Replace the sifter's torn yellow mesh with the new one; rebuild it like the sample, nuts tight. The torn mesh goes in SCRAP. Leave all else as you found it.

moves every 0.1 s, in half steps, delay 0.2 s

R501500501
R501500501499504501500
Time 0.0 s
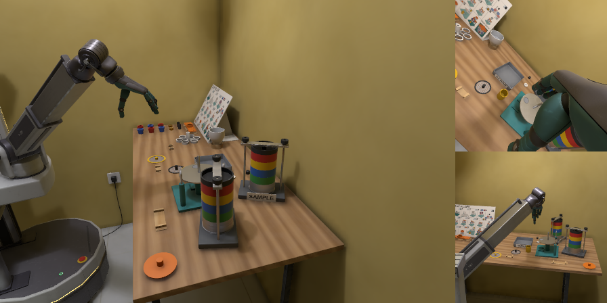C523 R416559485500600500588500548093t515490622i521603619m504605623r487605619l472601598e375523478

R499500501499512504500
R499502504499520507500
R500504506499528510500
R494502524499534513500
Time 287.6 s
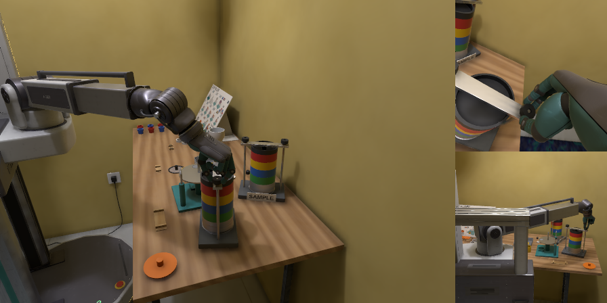C523 R488584410500600501599500487019t516530621i524564623m506565623r492529569l484530560e439535422

R500498503499560501500
R500498503499560501500
R500500503499562501500
R500500503499562501500r500501497
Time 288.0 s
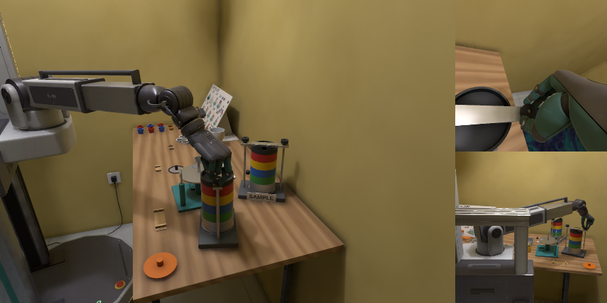C523 R488584410500600501584501445019t515530621i524564623m506565623r492528566l483531557e441535433

R500498503500560500500
R500498503500560500500
R500498503499560501500
R500498503499560501500
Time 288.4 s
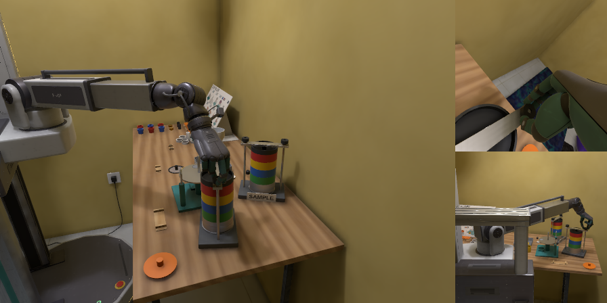C523 R488584410500600500551500414019t515530621i524564623m506565623r492529564l483531557e448535442

R500498503500560500500
R499498504501560501500
R499498504500560503500
R502498504499560501500
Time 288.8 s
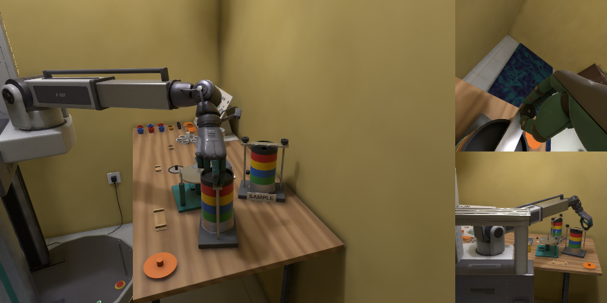C523 R488584410500600500509500400019t515530621i524564623m506565623r493529564l483531557e459535446

R500498506500558500500t502519493i498489497m500488495r499500499l501500500
R500498506501538501500t501507498i499496499m500495498r500500499l501500500
R500496506501514501500t501500500i500501500m499500500r501500500l500500501
R500498506t501499500m499500500r501500500l500500501
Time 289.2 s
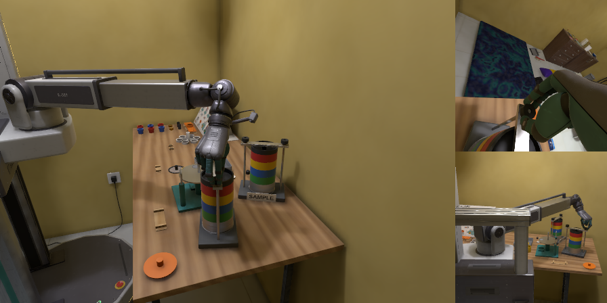C523 R488584410500600499465499406019t514530621i524564623m506566623r492529564l483531557e471535446

Rt501499500i500501500m499500500r499500500
Rt500499500r499500500
R500500503t500497500i500502500m500502499
Rt500496500i499505500m501504499r500500503l500500502
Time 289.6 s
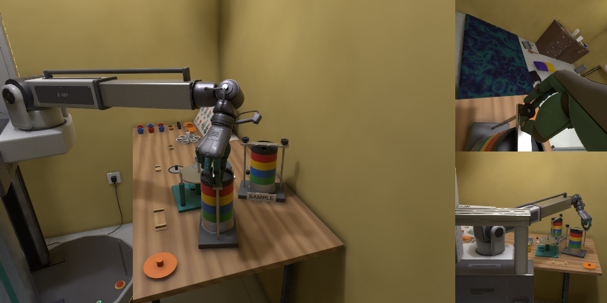C523 R488583410499600500459500409023t515529621i524567623m505568624r493529564l483531557e473535445

Ri499505500r500499505l500500508
R500498503t500499501i500502500m501500500r499501509l500500505
R500486503t500496501i500503500m500502500l500501509
R501472501r499501505
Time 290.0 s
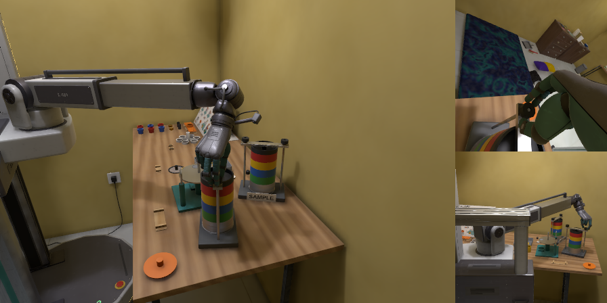C523 R488583410499600500459500409031t515525621i523571623m506572623r493528568l482531561e473535445

R503468505500496500500r499502504l500501507
R502474510500490500500r500501503l500501503
R503480518500482500500r500501502l500501502
R502484525500472500500l500501502
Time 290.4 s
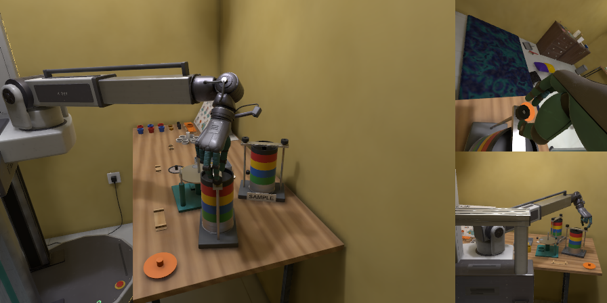C523 R489578411500600500461500408036t515522622i523573623m506573623r491531576l482531568e473531445

R500488530500466500500
R502490531500462500500
R503490530500462500500
R502492528500462500500
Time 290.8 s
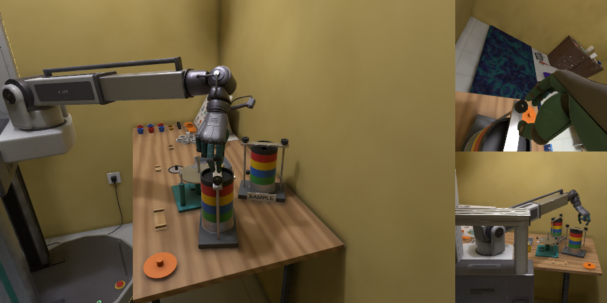C523 R489575416499600500482500402037t515522622i523573623m506573623r491531578l482532570e468528451

R500494527500462500500
R499494526500464500500
R499496526501464499500
R497498524501462499500
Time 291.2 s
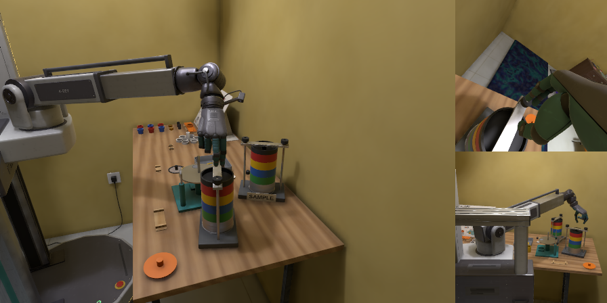C523 R489574421499600500511500401037t515522622i523573623m506573623r491531578l482532570e460527456

R497498521500462500500
R498498520500462500500
R498500520500464500500
R497500519501464499500
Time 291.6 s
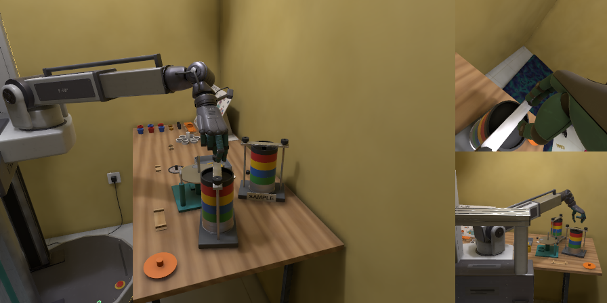C523 R488573426499600500538500408037t515522622i523573623m506573623r491531578l482532570e452526458

R497500519501462499500
R497500519500462500500
R497500516500464500500
R498500514500464500500
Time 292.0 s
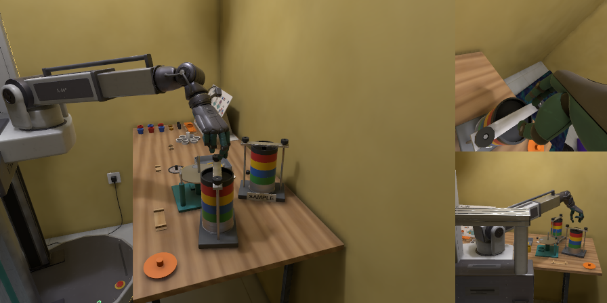C523 R487573430499600500562500422037t515522622i523573623m506573623r491531578l482532570e445527457

R500502516501462499500
R500502516501462499500
R498502514500464500500
R499502513500464500500
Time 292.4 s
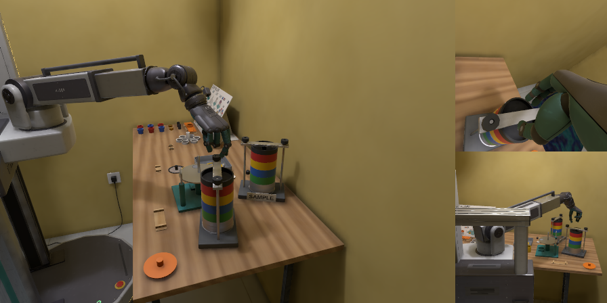C523 R487573433500600500582500442037t515522622i523573623m506573623r491531578l482532570e440527455

R501502514500462500500
R502502513501462501500
R502502513501462501500
R502502513500462500500
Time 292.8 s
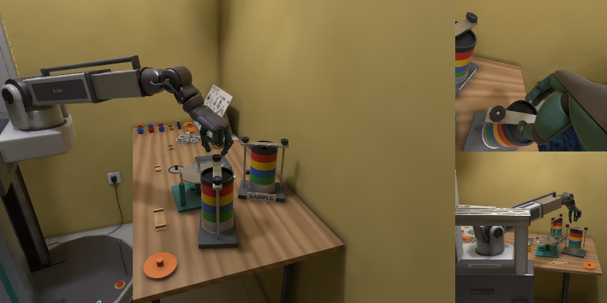C523 R487574436500600500595500467037t515522622i523573623m506573623r491531578l482532570e437527451

R502504513501462499500
R501504511501464499500
R502502510500464500500
R503502511501462501500
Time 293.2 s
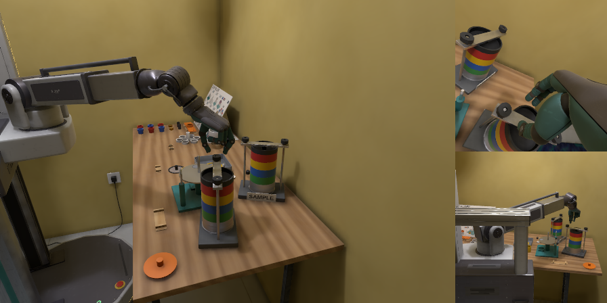C523 R487574438500600500600500495037t515522622i523573623m506573623r491531578l482532570e437528446

R502504513501462501500
R502504513500462500500
R502504513500464500500
R499502513501464501500
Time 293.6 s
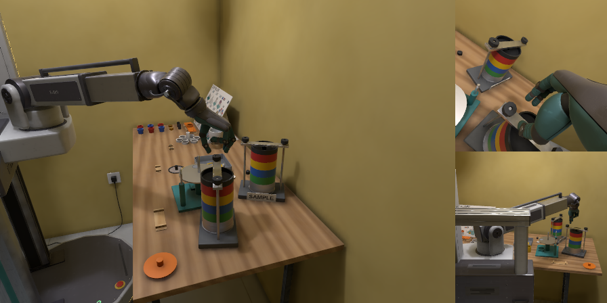C523 R487575440500600500597500524037t515522622i523573623m506573623r491531578l482532570e439528441

R499502513501462501500
R499504513500462500500
R499504513500464500500
R498502514500466500500
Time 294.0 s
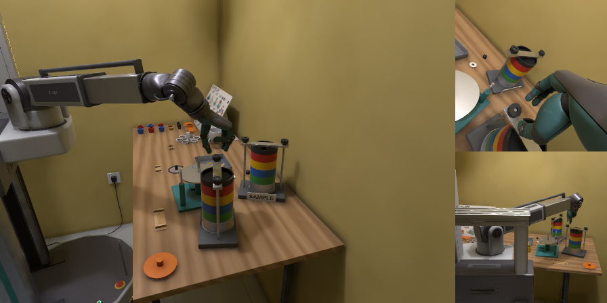C523 R487576442500600500587500550037t515522622i523573623m506573623r491531578l482532570e442529437

R499502513501472501500
R499502510501478501500
hold
hold
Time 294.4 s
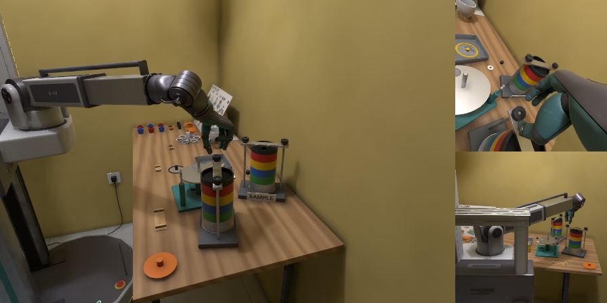C523 R486576445500600500573500569037t515522622i523573623m506573623r491531578l482532570e446529434

R501500501500500500500
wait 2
R500508503
R500518503t500502500i500497500m500499500
R502522504t500506500i500493500m500495500
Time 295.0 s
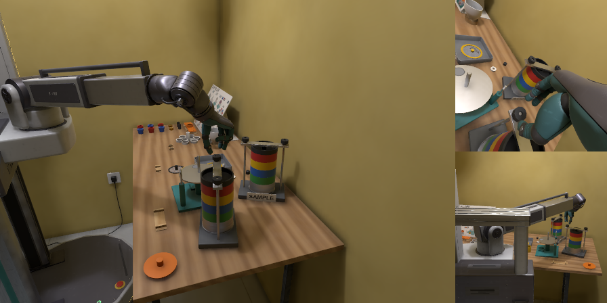C523 R486576445500600501570500571037t515522622i523573623m506573623r491531578l482532570e447529434

R502522504m500492500
R500522503t500505500i500493500m500495500
R501520501t500505500i500495500m500495500
R501512501t500505500i500498500m500496500
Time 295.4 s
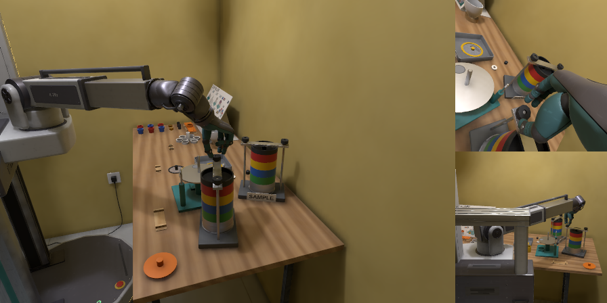C523 R486581445500600501570500571027t515526622i523568623m506569623r491531578l482532570e447533434

Rt501506498i500495499m500497499r500500499l501500500
Rt502512495i499492498m500495497r500499496l501499497
R501502501499500501500t502517493i498489497m500492496l502499496
Rt502511496i499492498m500495498r500499496
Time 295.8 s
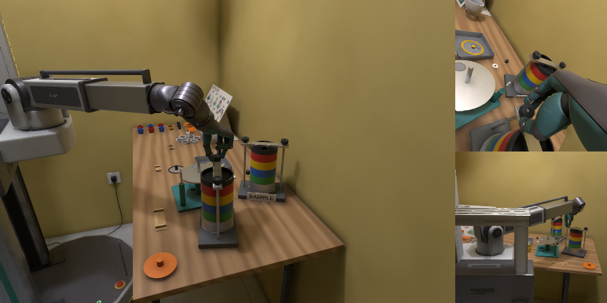C523 R486583445500600501570499571022t514529623i524566623m506565623r491531578l482532570e447535434

Rr500499496l502500496
R499502501500502500500t502512496i499491498m500495498r500499496l501499496
R499502501500522500500t502516495i498489498m499493498r500499496
R499502501499546499500t503518493i498488497m499492497r500499496l501499496
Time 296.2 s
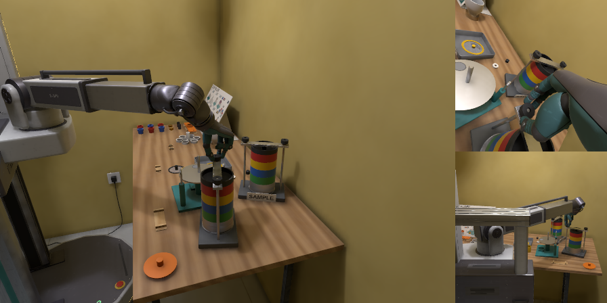C523 R486583445500600500570500571020t515529621i524565623m506565622r492530574l483531566e448535434

R499502501499558499500t504521492i498487496m499490496r500499496l501500496
R500502503500560500500t505523491i498485496m500489496r500499496
R501502501500560500500t505524490m500488495r500499496
R500502503497560500500r500500496l500501498
